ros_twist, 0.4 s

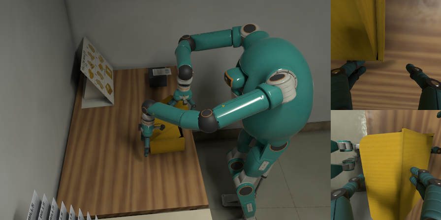R 409 25 164, 9 2 -100, 99 8 9, 99, tips 0 -54 146, 12 61 146, -12 62 146. L 593 143 72, 14 0 -99, -4 100 0, 90, tips 0 54 146, 12 -53 147, -12 -53 147. Base. Camera 548 1348 1238, -4 -78 -62, -100 7 -3

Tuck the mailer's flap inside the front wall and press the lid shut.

right_twist: {linear: {x: 0.024, y: 0.002, z: -0.036}, angular: {x: 0.03, y: -0.39, z: 0.00}}
right_gripper: {position: 0.084}
right_thumb: {thumb_x: 0.000, thumb_y: 0.002, thumb_z: 0.000}
right_index: {index_x: 0.000, index_y: 0.000, index_z: 0.000}
right_middle: {middle_x: 0.000, middle_y: 0.003, middle_z: 0.001}
left_twist: {linear: {x: 0.000, y: 0.000, z: 0.000}, angular: {x: 0.00, y: 0.00, z: 0.00}}
left_gripper: {position: 0.090}
left_thumb: {thumb_x: 0.000, thumb_y: 0.000, thumb_z: 0.000}
left_index: {index_x: 0.000, index_y: 0.000, index_z: 0.000}
left_middle: {middle_x: 0.000, middle_y: 0.000, middle_z: 0.000}
cmd_vel: {linear: {x: 0.000, y: 0.000}, angular: {z: 0.000}}
